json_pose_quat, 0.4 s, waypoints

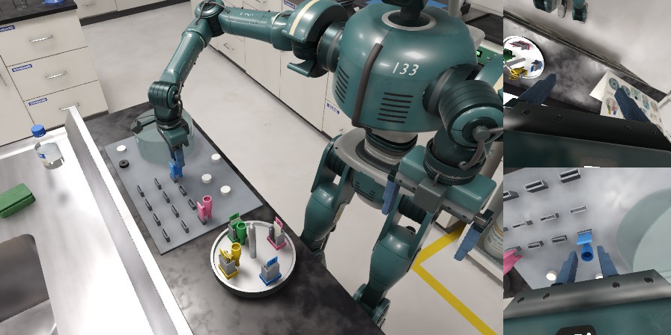R 375 -411 80, 0 0 -100, -20 -98 0, 37. L 334 249 325, 0 0 -100, 0 100 0, 110. Base. Camera 771 355 797, -49 -55 -67, -73 68 -3
{"right": {"position": [0.375, -0.411, 0.080], "rotation": [0.000, -0.995, 0.099, 0.001], "gripper": 0.037}, "left": {"position": [0.334, 0.249, 0.325], "rotation": [0.001, -0.001, 1.000, 0.000], "gripper": 0.110}, "base": [0.000, 0.000, 0.000]}

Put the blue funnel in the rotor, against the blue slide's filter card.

{"right": {"position": [0.375, -0.411, 0.075]}}
